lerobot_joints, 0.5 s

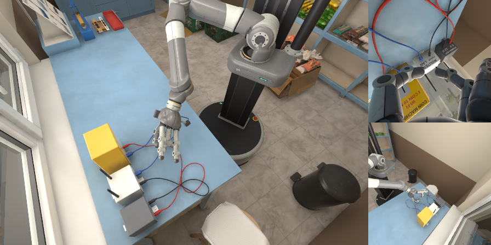R joints 82 77 71 123 -156 36 23, 683 -147 877, 81 9 -59, 36 71 60, 22, tips 0 -23 158, 30 123 159, 0 21 160, -30 124 158. Torso joints 728. Camera 896 117 1561, -46 -29 -84, -53 85 0
{"j1.pos": 81.5, "j2.pos": 76.9, "j3.pos": 71.2, "j4.pos": 123.0, "j5.pos": -155.8, "j6.pos": 36.1, "j7.pos": 22.9, "grip.pos": 14, "thumb_x.pos": 0.0, "thumb_y.pos": -23.4, "thumb_z.pos": 157.6, "index_x.pos": 30.3, "index_y.pos": 122.8, "index_z.pos": 158.7, "middle_x.pos": 0.0, "middle_y.pos": 21.4, "middle_z.pos": 160.2, "ring_x.pos": -30.3, "ring_y.pos": 123.7, "ring_z.pos": 157.9, "t1.pos": 728.5}

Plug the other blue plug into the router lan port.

{"j1.pos": 82.1, "j2.pos": 75.8, "j3.pos": 71.8, "j4.pos": 124.0, "j5.pos": -154.9, "j6.pos": 36.2, "j7.pos": 22.9, "grip.pos": 15, "thumb_x.pos": 0.0, "thumb_y.pos": -23.7, "thumb_z.pos": 157.7, "index_x.pos": 30.3, "index_y.pos": 125.3, "index_z.pos": 156.3, "middle_x.pos": 0.0, "middle_y.pos": 21.9, "middle_z.pos": 160.2, "ring_x.pos": -30.3, "ring_y.pos": 125.0, "ring_z.pos": 157.0, "t1.pos": 728.5}
